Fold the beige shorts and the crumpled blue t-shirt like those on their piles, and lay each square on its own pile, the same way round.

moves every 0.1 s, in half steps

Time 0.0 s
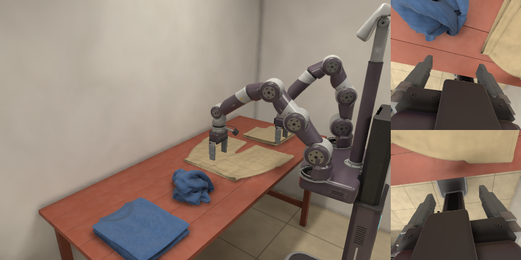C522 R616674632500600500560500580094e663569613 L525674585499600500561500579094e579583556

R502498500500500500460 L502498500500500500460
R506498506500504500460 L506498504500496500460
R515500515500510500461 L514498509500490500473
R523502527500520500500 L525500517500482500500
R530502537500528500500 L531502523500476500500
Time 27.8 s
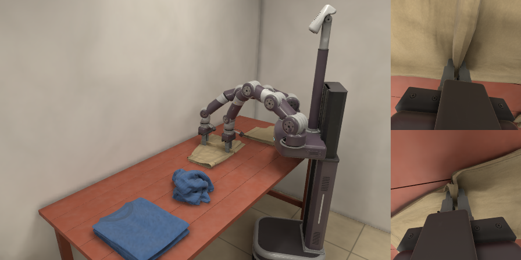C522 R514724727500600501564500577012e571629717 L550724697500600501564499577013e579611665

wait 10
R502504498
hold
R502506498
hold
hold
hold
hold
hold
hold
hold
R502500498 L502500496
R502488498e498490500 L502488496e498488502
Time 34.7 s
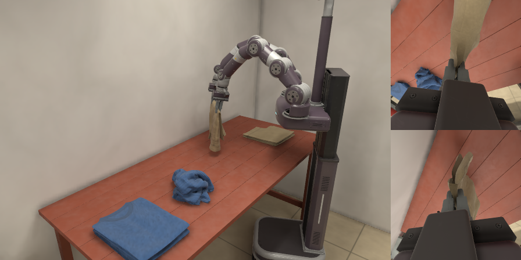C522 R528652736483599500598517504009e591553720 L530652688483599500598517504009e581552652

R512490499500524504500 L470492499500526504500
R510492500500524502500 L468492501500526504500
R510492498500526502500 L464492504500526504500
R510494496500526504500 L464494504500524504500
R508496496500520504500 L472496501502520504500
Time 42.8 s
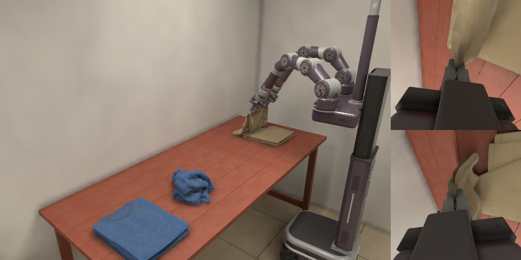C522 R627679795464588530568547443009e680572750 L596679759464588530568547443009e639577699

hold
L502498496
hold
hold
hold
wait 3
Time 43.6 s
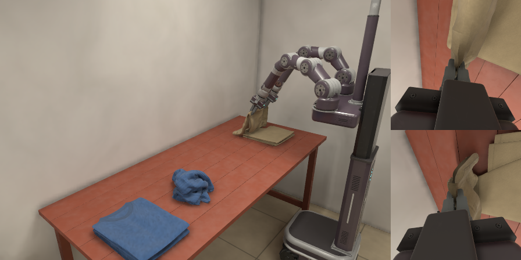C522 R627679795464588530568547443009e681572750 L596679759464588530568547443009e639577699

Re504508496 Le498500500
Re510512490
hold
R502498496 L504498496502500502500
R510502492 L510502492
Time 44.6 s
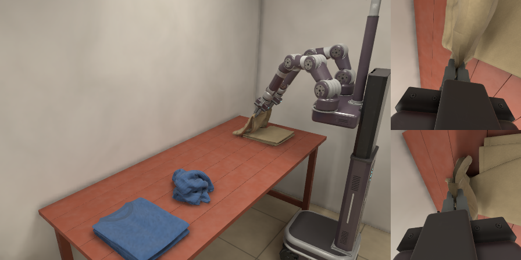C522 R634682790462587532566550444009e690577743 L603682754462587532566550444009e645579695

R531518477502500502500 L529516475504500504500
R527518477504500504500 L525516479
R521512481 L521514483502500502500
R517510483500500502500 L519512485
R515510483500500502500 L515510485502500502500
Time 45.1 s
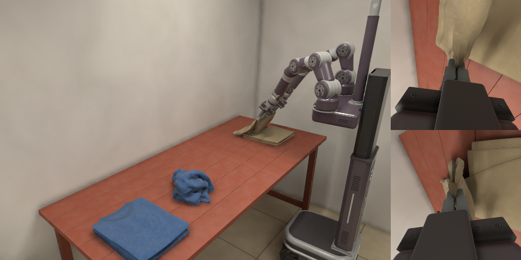C522 R640686785460585534565552445009e698583737 L610687749460585534565553446009e651583689

R519512487504500504500 L517512485502500504500
R525516485 L523516481502500504500
R529520479504502504500 L527520479504502504500
R527522477504502504500e490498506 L527522479504500504500
R527524479504500504500e490502508 L527524479504500504500e519524485
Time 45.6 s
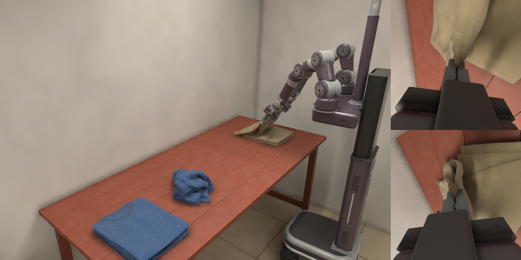C522 R647692781457583536563556446009e698583737 L616692744457583536563556447009e656589683

R527524481504500504500e492508508 L525524479504500504500e516520489
R527524481504500504500e492510508 L525524481504500504500e517522487
R527522479504500504500e492512508 L525524481502500504500e516522489
R527522479504500504500e492516508 L527524479502502504500e516520493
R527524479504500504500e490518510 L527524479504500504500e514516499
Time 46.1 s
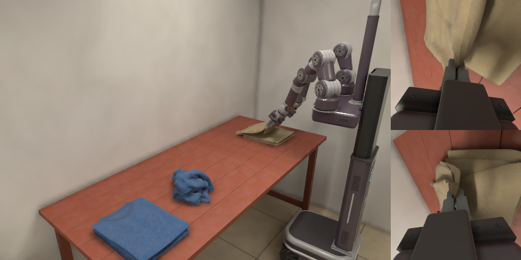C522 R654699776454580539561560448009e696586739 L623699739454580539561560448009e660595680

R525526481502500504500e491522512 L525526481504500504500e512516503
R523526483502500504500e491524512 L523526481502500504500e512516507
R525526481504500504500e489526514 L523526481502500504500e512516507
R525526481504500504500e489530514 L523526481504500504500e514520507
R523526483504500504500 L523528481504500504500
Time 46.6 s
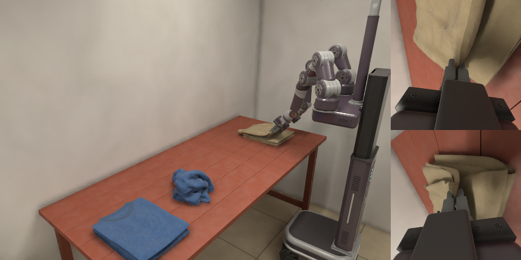C522 R660707771452577541559564450009e693593743 L630707735451577541559564451009e664600682

R523526483504500506500 L523528481504500504500
R521524485e491536512 L519526483504500504500e513522513
R515520487502500504500e487528515 L513520487502500504500e503508518
R510514492502500502500 L510512494
L504504496500500502500
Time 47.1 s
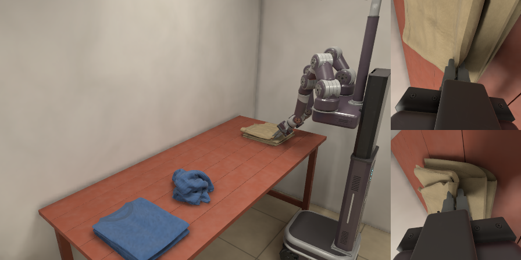C522 R665714768449574543557567452009e691602745 L634714732449574543557567452009e667605685

hold
L502500496
hold
R502496498 L502500496
R504494496 L504496492
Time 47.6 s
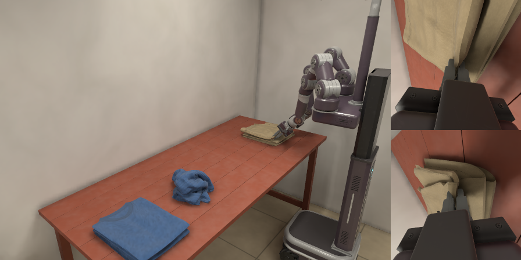C522 R665713768449574543557567452009e691601745 L634714732448574544556568453009e667606684

R506492492 L505494488
R507492488e494496502 L509494484498500498500e500486504
R509494486500498500500e492498504 L511494482e502486508
R509496484 L509498482500498498500
R509500486 L509500482
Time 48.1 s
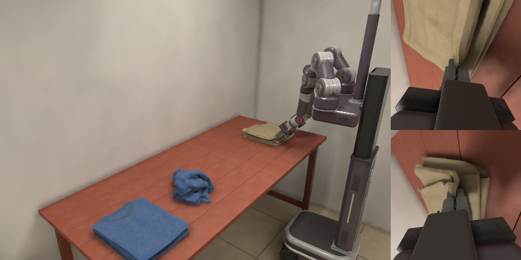C522 R667713765449575543557567452009e690601745 L637713728449575543558567453009e668603685

R507500488 L507500486
R506498490 L506500490
L502500494
hold
hold
hold
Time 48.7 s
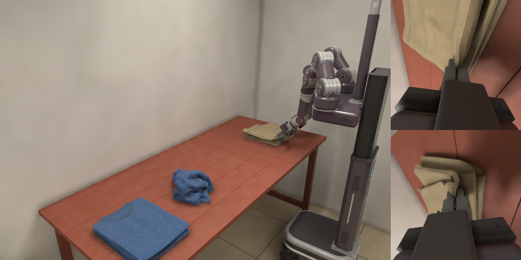C522 R668713763449575543557567452009e690601744 L638713727449575543558567452009e669603684

R500496500500498500519 L500494498500500500519
R498494500 L498492498
R498494500
L500496500
hold
hold
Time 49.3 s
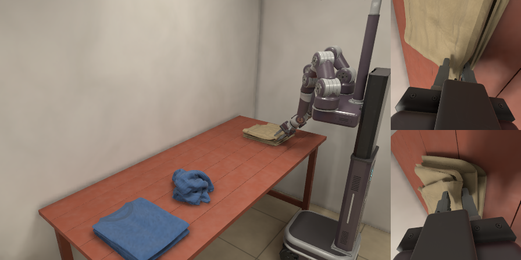C522 R668712764448575542558566452028e691600745 L637712727449575543558566452028e669602684

R500498498 L500498498
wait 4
L500500500
hold
hold
hold
Re490502504
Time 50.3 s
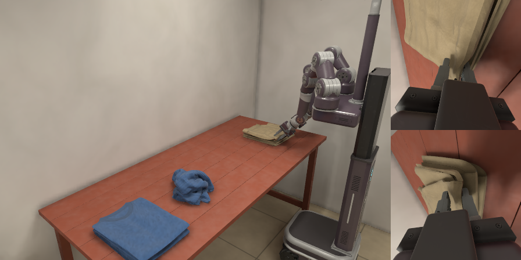C522 R668712764448575542558567453028e691600745 L637712727449575543558566452028e669602684

Re477506515
Re465510525
Re459512532
Re459512532
Re457514534
R500496498
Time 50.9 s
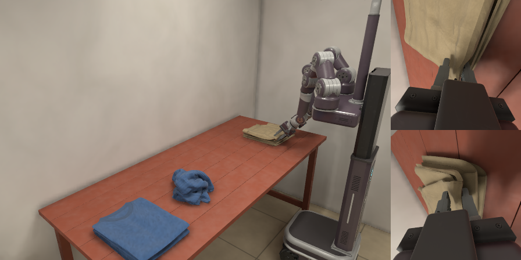C522 R668712764449575542558567453028e689601746 L637712727449575543558566452028e669602684

R504494496 L504496496e502496510
R514490489 L513490487
R523484481502502500500 L525484481
R535474471 L535474471
R537462468500500498500 L535462469500498498500
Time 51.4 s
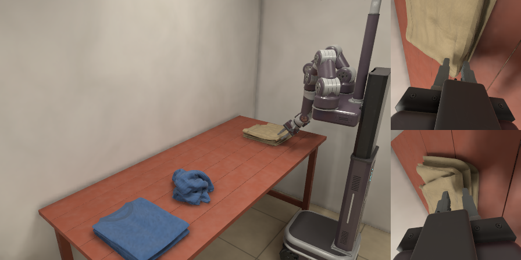C522 R673707759449575543558566452028e690598745 L643708722449575543558566452028e672598683

R525452477498494492500 L521454475496494492500
R507448488495490484500 L503448482493488484500
R494448494491488478500 L485446485491486478500
R488448495491486476500 L473446479491484476500
R488448493491484474500 L469448475491484476500
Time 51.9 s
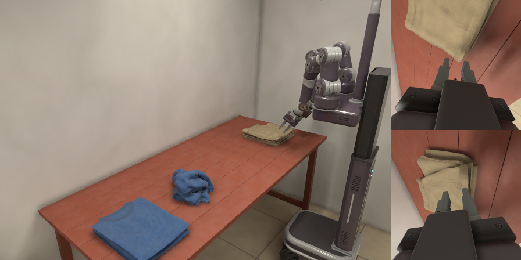C522 R674693756459585533573552456028e691578743 L641693717459585532573552456028e669580679

R488450493491482474500 L469450473491482476500
R488456495493478478500 L471454475493478478500
R488458495495474482500 L469458477495474482500
R488460495497472484500 L469460477497470484500
R486462495499470484500 L469462477499468486500
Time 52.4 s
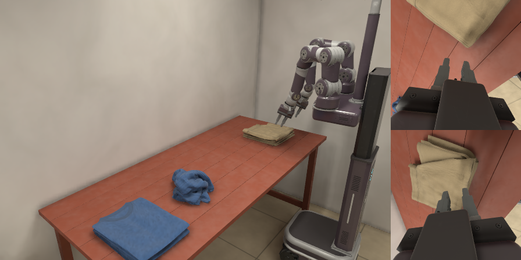C522 R670682755470593521590535473028e693560739 L633681710470593520590535473028e659564676

R486464495499470486500 L467464477499468486500
R486464497499470486500 L467466477497470486500
R484466497499470486500 L467466477497470486500
R484468497499470486500 L465468479499468486500
R482470495499470486500 L465470479499468486500
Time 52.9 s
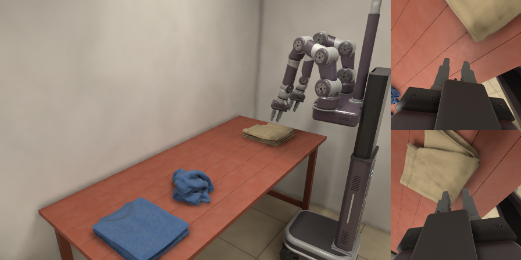C522 R666672754478597513597522501028e695551735 L623672705479597512598521501028e649552678

R482474495499472486500 L467474481498472488500
R486482497498476488500 L471480485498478490500
R490486496498482492500 L477486487500482492500
R490488496500484492500 L480486489500482494500
R492488500502484492500 L479486487500482494500
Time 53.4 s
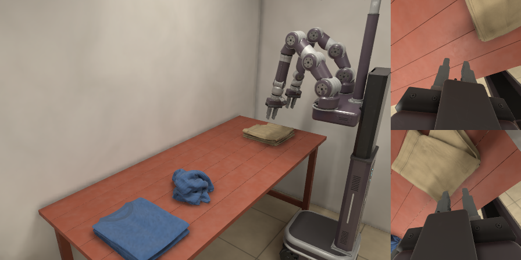C522 R662668754486599508597512521028e687544738 L616668701485599507597513521028e639545680

R492488498500482492500 L477486487500482494500
R488490495498482492500 L478486489500482492500
R486490497498482492500e498500494 L478488489500482490500e485500479
R486490501498482492500e510504490 L478492491500484490500e491506474
R492494494498486494500 L488494493500488492500
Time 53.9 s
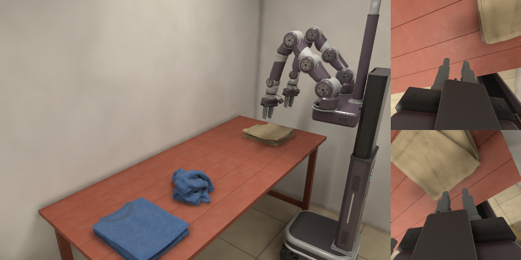C522 R659666754493600506593505537028e685543737 L609666698492600505593505537028e634545675

R496492498 L494492496
L500496498500498500500
hold
hold
hold
hold
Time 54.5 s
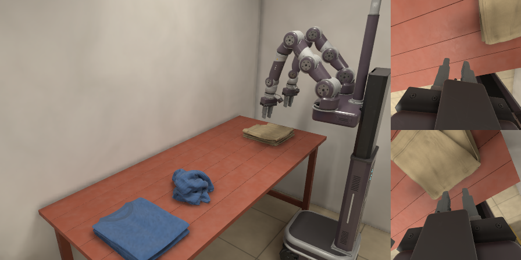C522 R658665754493600506593504538028e685543737 L609665697493600505592505538028e634544674

hold
R504498500
hold
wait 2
B500501500
B501505500
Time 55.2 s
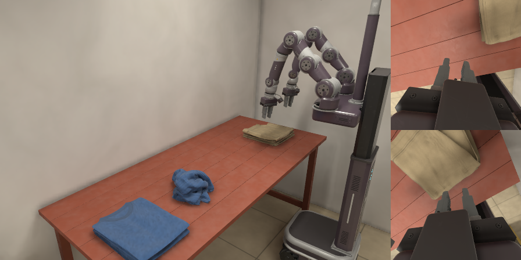C522 R659665754493600506593504538028e685543737 L609665697493600505592505538028e634544674

B501513500
B502521500
B503528500
B504534501
B504540501
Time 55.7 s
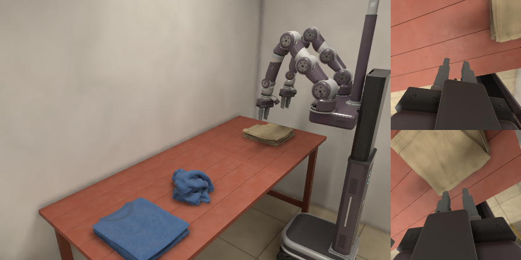C522 R650665745493600506592504538028e676543728 L600665688493600505592505539028e625544665

B505547500
B506552500
B506556501
L498500496 B507560501
R500498496 B507565501
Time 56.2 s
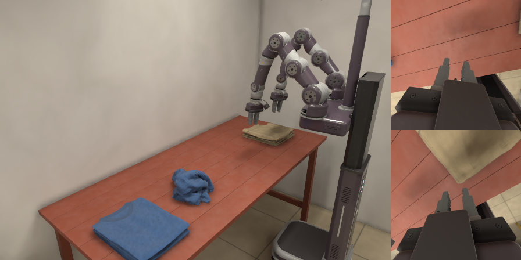C522 R629665723493600506592504538028e655543706 L579665667493600505592505539028e604544643

B507567501
B507568500
B508569500
B508569501
B508570501
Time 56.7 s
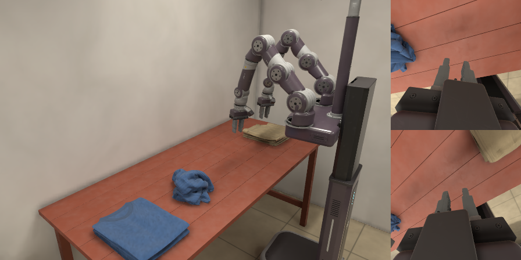C522 R602665695493600506592504538028e628543678 L553665639493600505592505539028e578544615

B507568501
B507564501
B507561501
B506558500
B505554500
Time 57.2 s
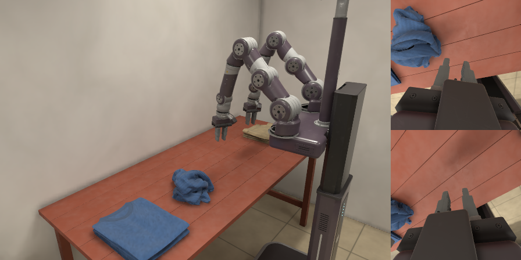C522 R577665669493600506592504538028e603543652 L527665612493600505592505539028e553544589

B505549501
B505543501
B505537500
B504530500
B502522500
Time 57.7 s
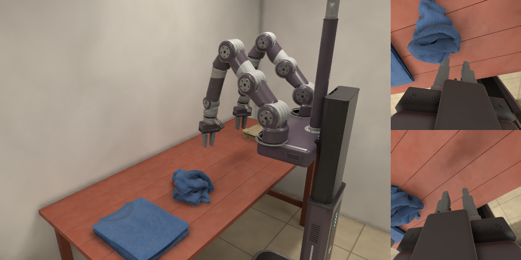C522 R561665652493600506592504539028e587543636 L511665595493600505592505539028e537544573

B501515500
B501508500
hold
hold
hold
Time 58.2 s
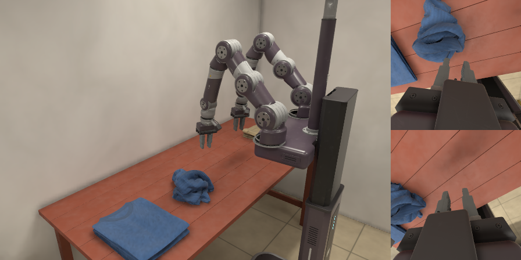C522 R558665649493600506592504539028e584543633 L509665593493600505592505539028e534544570

hold
hold
L496498502500492500540
L492498508500484500540
L487500515502478498540
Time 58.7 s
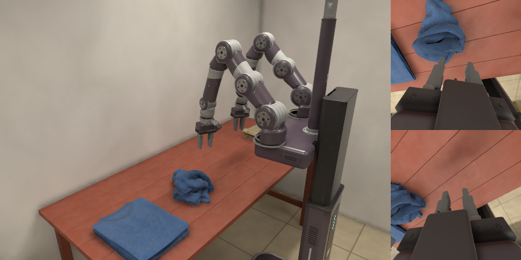C522 R558665649493600506592504539028e584543633 L508665594493600504589505545060e534545570

L483502519502472498534
L481502519502468498500
L481502519502466498500
L481502517502466500500
L481504517502468500500
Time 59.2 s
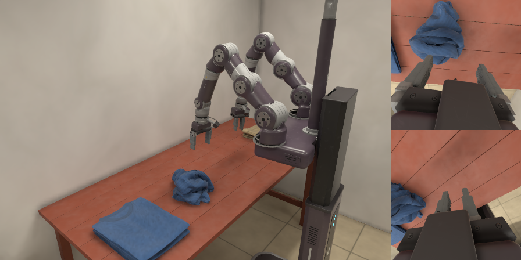C522 R558665649493600506592504539028e584543633 L502666599494600504572502570094e531548572

L481506517502468498500
L483506515502468498500
L483506515502468498500
L483508515502468498500
L483508515502468500500
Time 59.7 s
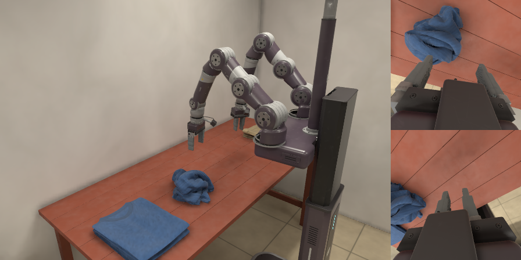C522 R558665649493600506592504539028e584543633 L497668604495600503546500589094e528553575

L485508513502468500500
L485510513502468498500
L485510513502468498500
L485510513502468498500
L484510511502468500500
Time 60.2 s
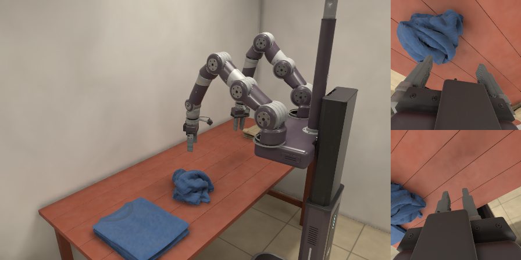C522 R558665649493600506592504539028e584543633 L492672608496600503516498599094e525559577

L486510511502468500500
L486514509500468498500
L486516509500468498500
L486518509500468498500
L484520507500468498500
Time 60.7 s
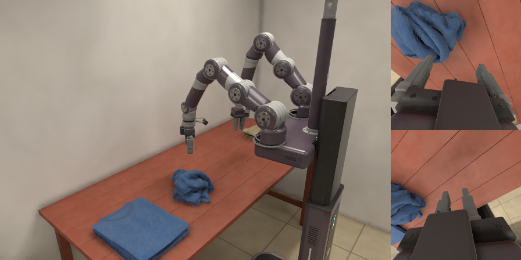C522 R558665649493600506592504539028e584543633 L487676611497600502485498599094e522565579

L484524505500468500500
L486528505500468500500
L486528505500468498500
L484530503500468498500
L484532503500468500500
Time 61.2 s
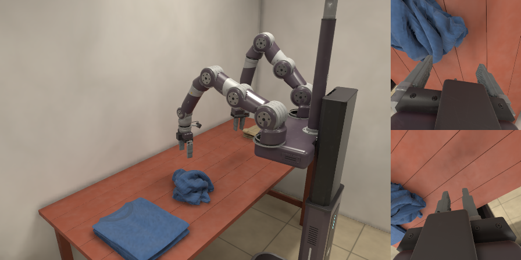C522 R558665649493600506592504539028e585543633 L483684612499600500455499589094e518574581

L486532503500468500500
L488532501500470498500
L490526500500476498500
L492518500500482500500
L498508498
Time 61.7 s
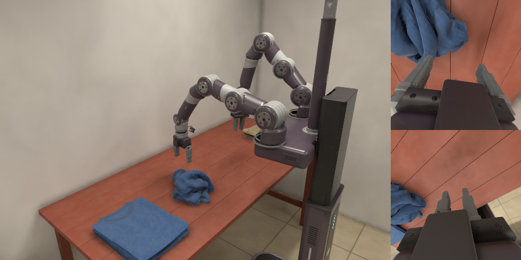C522 R558665649493600506592504539028e585543633 L479692613501600500433501575094e515584582

hold
hold
hold
L500500500500492500494
L498500502500484500500
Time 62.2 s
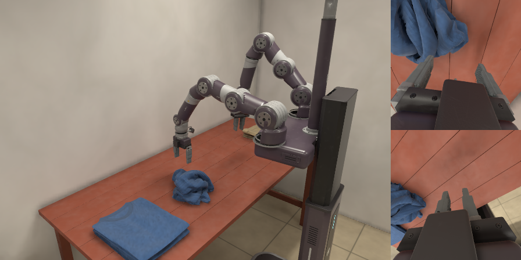C522 R558665649493600506592504539028e585543633 L479693613500600500431500572088e515584582

L498502504500476500500
L498506504500470502500
L498512504500468502500
L498516504500466500500
L498518504502468500500
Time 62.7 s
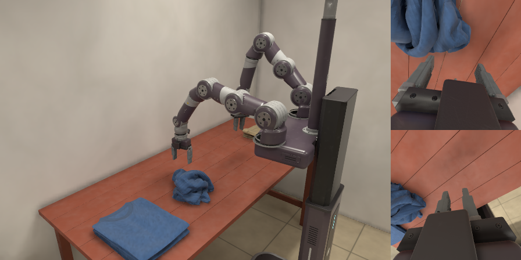C522 R558665649493600506592504539028e585543633 L478696614500600500414500550088e514588583

L500520502502468500500
L500524502500466502500
L500526500500468502500
L500530500500468500500
L500532500500468500500
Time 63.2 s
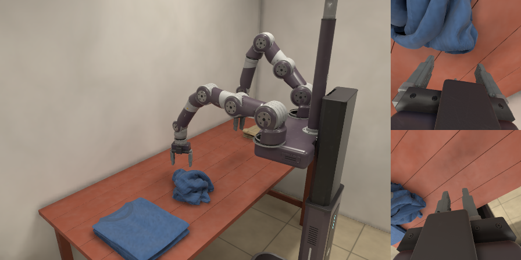C522 R558665649493600506592504539028e585543633 L477703615500600500402500521088e513595584

L502542500500474500500
L502552500500480502500
L502560500500484502500
L502560498502488500500
L502550498502492500500
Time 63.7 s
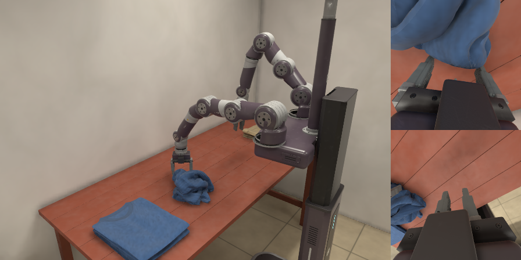C522 R558665649493600506592504539028e585543633 L477718615501600500400501501088e513610584

L500534500500496502500
L502516500500498502500
hold
hold
hold
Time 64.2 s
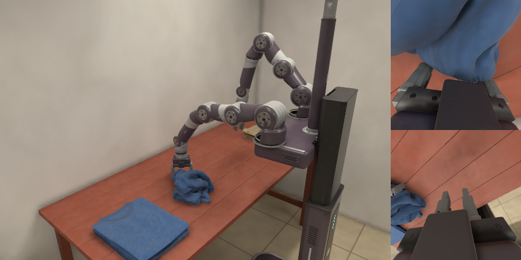C522 R558665649493600506592504539028e585543633 L477723615500600500400500499088e514616584

L500498498
L500500494
L501500486
L503500484
hold
